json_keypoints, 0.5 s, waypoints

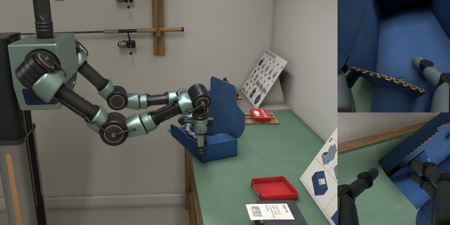R 632 -118 76, 9 38 -92, 15 91 39, 53, tips 0 -35 145, 12 36 146, -12 35 146. L 671 116 24, 32 -80 -50, -95 -25 -21, 71, tips 0 40 145, 12 -50 146, -12 -46 147. Base. Camera 457 -1493 664, 3 95 -31, 100 -4 -2
{"right": {"points": [621.3, -163.6, 186.6, 626.4, -151.6, 61.9, 637.7, -85.3, 90.1], "thumb": [0.0, -34.6, 145.5], "index": [11.5, 35.9, 146.5], "middle": [-11.5, 34.9, 146.4]}, "left": {"points": [631.8, 212.1, 84.0, 627.7, 104.1, 14.9, 713.5, 126.9, 33.6], "thumb": [0.0, 39.9, 145.0], "index": [11.5, -49.8, 146.3], "middle": [-11.5, -46.1, 146.6]}, "base": [0.0, 0.0, 0.000]}

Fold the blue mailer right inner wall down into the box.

{"right": {"points": [636.0, -164.6, 179.5, 647.0, -144.3, 56.7, 653.7, -82.1, 87.3], "thumb": [0.0, -35.0, 145.2], "index": [11.5, 31.4, 146.4], "middle": [-11.5, 33.8, 146.3]}, "left": {"points": [630.5, 209.9, 78.2, 625.2, 102.3, 7.5, 713.7, 125.6, 27.5], "thumb": [0.0, 44.2, 146.0], "index": [11.5, -45.2, 146.6], "middle": [-11.5, -45.5, 146.7]}, "base": [0.5, 0.2, 0.000]}
